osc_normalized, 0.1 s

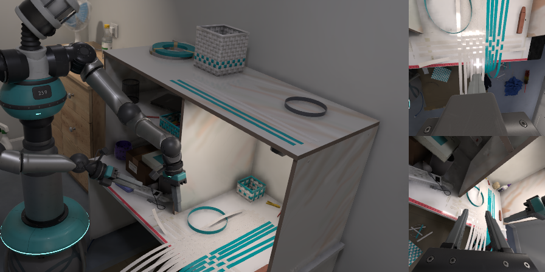R 392 202 703, 34 80 -49, 77 6 64, 40. L 576 261 691, 25 3 -97, 96 8 25, 0. Camera 1448 -496 1569, -64 62 -45, 65 75 11

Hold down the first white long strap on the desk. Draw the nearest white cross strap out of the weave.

[0.001, -0.001, -0.062, 0.000, 0.000, 0.000, 0.00, 0.000, -0.001, -0.061, 0.000, 0.000, 0.000, 1.00]
